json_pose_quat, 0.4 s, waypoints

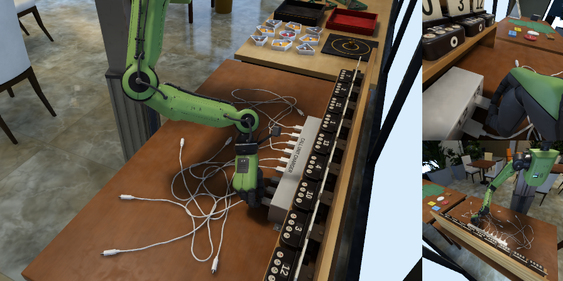R 364 -534 825, 40 -9 -91, -34 -94 -6, 0, tips 17 37 105, 19 54 107, 6 44 66, -10 41 58. Base. Camera 268 -1116 1536, -5 76 -65, 100 7 1
{"arm": {"position": [0.364, -0.534, 0.825], "rotation": [0.008, 0.962, -0.177, 0.208], "gripper": 0.000, "thumb": [0.017, 0.037, 0.105], "index": [0.019, 0.054, 0.107], "middle": [0.006, 0.044, 0.066], "ring": [-0.010, 0.041, 0.058]}, "base": [0.000, 0.000, 0.000]}

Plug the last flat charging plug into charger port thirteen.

{"arm": {"position": [0.359, -0.530, 0.835], "rotation": [0.004, 0.962, -0.177, 0.208], "thumb": [0.017, 0.035, 0.105], "index": [0.019, 0.057, 0.107], "middle": [0.006, 0.044, 0.068], "ring": [-0.010, 0.040, 0.060]}}
